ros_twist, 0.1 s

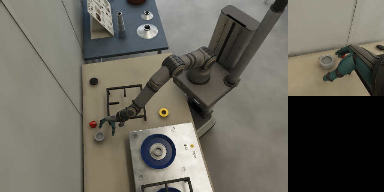R 693 -85 76, 61 23 -76, 35 -94 0, 75, tips 13 -4 104, 18 83 106, 3 83 105. Base. Camera 765 376 1181, -30 -39 -87, -78 63 -2

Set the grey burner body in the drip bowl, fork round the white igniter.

twist: {linear: {x: 0.035, y: -0.009, z: -0.017}, angular: {x: 0.00, y: 0.00, z: 0.00}}
gripper: {position: 0.075}
thumb: {thumb_x: 0.000, thumb_y: 0.000, thumb_z: 0.000}
index: {index_x: 0.000, index_y: 0.000, index_z: 0.000}
middle: {middle_x: 0.000, middle_y: 0.000, middle_z: 0.000}
cmd_vel: {linear: {x: 0.000, y: 0.000}, angular: {z: 0.00}}
